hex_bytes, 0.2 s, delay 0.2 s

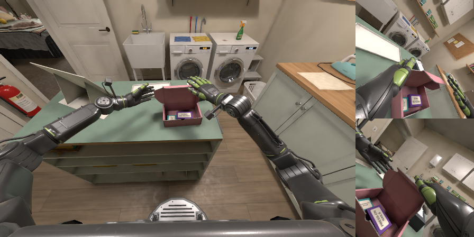R 99 386 468, -26 82 51, -45 -57 68, 28, tips 56 104 74, 26 140 101, 4 154 102, -18 145 97, -39 123 85. L -122 384 481, 99 12 -3, 0 -23 -97, 29, tips 55 -104 74, 27 -143 97, 5 -153 102, -18 -145 98, -40 -123 85. Base. Head -1 49. Camera 1411, 0 75 66, 100 0 0

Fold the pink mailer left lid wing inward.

8FF92C9267FC7BE880B558008008008008008008008008008008008008008008007FC7FC7F6800800800B25800800800800800800800800800800800800800800800800800800800800
